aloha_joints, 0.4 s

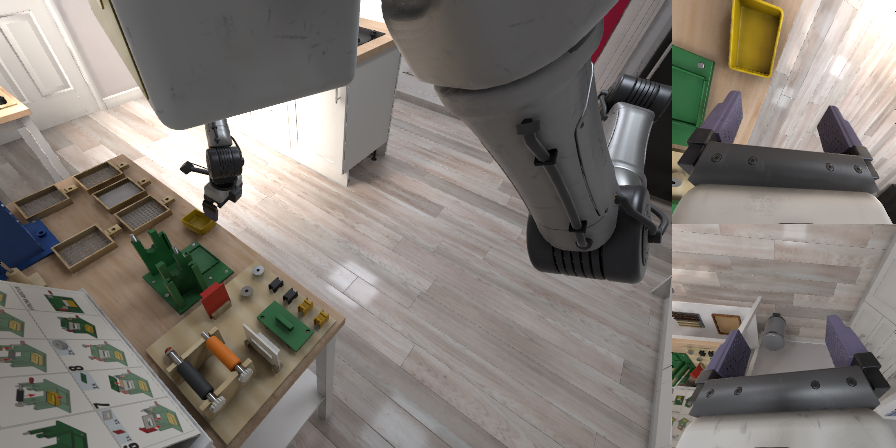R joints 34 20 -29 77 -145 96 -10, 575 -235 314, 3 7 -100, 52 -85 -5, 94. L joints 19 50 -116 99 12 -62 -139, 32 353 78, -11 31 -95, 86 51 6, 94. Torso joints 692. Base. Camera -111 -393 721, 41 56 -72, 82 -57 3
[0.338, 0.873, -2.018, 1.725, 0.204, -1.085, -2.432, 1.00, 0.591, 0.355, -0.504, 1.338, -2.529, 1.681, -0.167, 1.00, 0.692, 0.000, 0.000, 0.000]

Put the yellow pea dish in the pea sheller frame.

[0.318, 0.875, -2.046, 1.725, 0.292, -1.185, -2.539, 1.00, 0.592, 0.356, -0.504, 1.340, -2.529, 1.682, -0.166, 1.00, 0.691, 0.000, 0.000, 0.000]
